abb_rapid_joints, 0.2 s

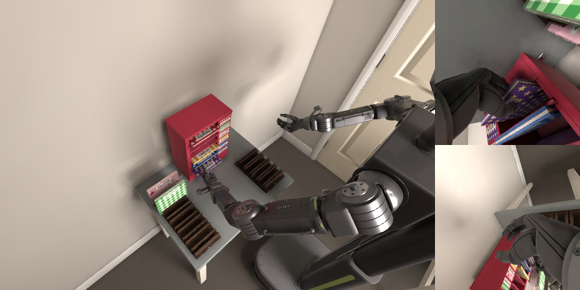R joints 26 57 -65 113 -12 -32 -112, 525 -179 232, 89 42 14, 15 0 -99, 29, tips 13 18 105, 20 61 106, 5 60 105, -8 33 55, -18 32 50. L joints 41 32 -88 48 -108 -14 4, 623 235 65, 93 -34 10, -7 11 99, 13, tips 12 -23 104, 22 -48 106, 5 -49 105, -8 -33 51, -17 -32 46. Torso joints 853. Base. Camera 147 619 1076, 43 -42 -80, -67 -75 4
T_ROB_R: MoveAbsJ [26.4,56.8,-65.1,112.5,-11.7,-31.6,-112.3], vmax, fine, tool0;
T_ROB_R: g_MoveTo 29.3;
T_ROB_R: Set_thumb [12.6,18.4,104.6];
T_ROB_R: Set_index [20.4,60.7,105.5];
T_ROB_R: Set_middle [5.4,59.9,105.1];
T_ROB_R: Set_ring [-8.0,33.3,55.1];
T_ROB_R: Set_little [-18.0,32.4,50.0];
T_ROB_L: MoveAbsJ [41.0,32.1,-87.9,48.5,-108.1,-14.0,4.4], vmax, fine, tool0;
T_ROB_L: g_MoveTo 12.8;
T_ROB_L: Set_thumb [12.1,-22.8,104.4];
T_ROB_L: Set_index [21.6,-47.6,106.0];
T_ROB_L: Set_middle [5.2,-48.7,105.3];
T_ROB_L: Set_ring [-8.3,-33.2,50.7];
T_ROB_L: Set_little [-17.2,-31.8,45.8];
Set_torso [853.3];
Set_base [0.0,0.0,0.0];

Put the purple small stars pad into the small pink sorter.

T_ROB_R: MoveAbsJ [26.4,56.8,-65.1,112.6,-11.7,-31.7,-112.2], vmax, fine, tool0;
T_ROB_R: Set_thumb [12.8,18.7,104.1];
T_ROB_R: Set_index [20.3,60.6,105.5];
T_ROB_R: Set_middle [5.4,60.0,105.2];
T_ROB_R: Set_little [-17.9,32.4,50.0];
T_ROB_L: MoveAbsJ [36.8,33.2,-80.8,52.2,-104.4,-12.4,-5.9], vmax, fine, tool0;
T_ROB_L: g_MoveTo 31.8;
T_ROB_L: Set_thumb [12.1,-15.8,104.5];
T_ROB_L: Set_index [21.6,-62.6,105.0];
T_ROB_L: Set_middle [5.2,-63.7,104.3];
T_ROB_L: Set_ring [-8.3,-33.2,52.7];
T_ROB_L: Set_little [-17.2,-31.8,47.8];
